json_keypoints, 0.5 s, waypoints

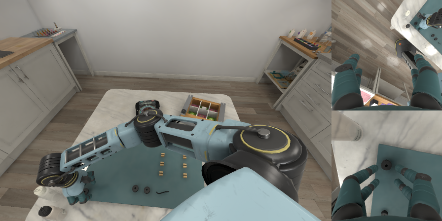R 438 82 43, 0 0 -100, 80 -60 0, 34, tips 19 -25 131, 19 25 131, -19 25 131, -19 -25 131. L 359 372 475, 0 0 -100, -19 -98 0, 112, tips 19 66 131, 19 -66 131, -19 -66 131, -19 66 131. Base. Head -43 46. Camera 113 -53 653, 51 -48 -71, -68 -73 0
{"right": {"points": [438.6, 82.1, 163.2, 416.6, 98.0, 43.1, 460.2, 65.4, 43.2], "thumb": [18.6, -25.2, 130.8], "index": [18.6, 25.5, 131.0], "middle": [-18.6, 25.1, 131.1], "ring": [-18.6, -25.1, 131.1]}, "left": {"points": [358.7, 371.9, 594.6, 346.3, 307.3, 474.5, 371.3, 436.6, 474.6], "thumb": [18.6, 66.1, 131.0], "index": [18.6, -66.1, 131.0], "middle": [-18.6, -66.1, 131.1], "ring": [-18.6, 66.1, 131.0]}, "base": [0.0, 0.0, 0.000], "head": [-0.750, 0.795]}

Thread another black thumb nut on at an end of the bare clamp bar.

{"right": {"points": [438.2, 81.3, 143.5, 416.3, 97.3, 23.5, 460.1, 64.6, 23.6], "thumb": [18.6, -25.1, 130.8], "index": [18.6, 25.3, 130.9], "middle": [-18.6, 24.9, 131.1], "ring": [-18.6, -24.9, 131.1]}, "left": {"points": [358.7, 371.5, 594.6, 346.3, 307.1, 474.5, 371.3, 436.4, 474.7]}, "base": [0.0, 0.1, 0.000]}
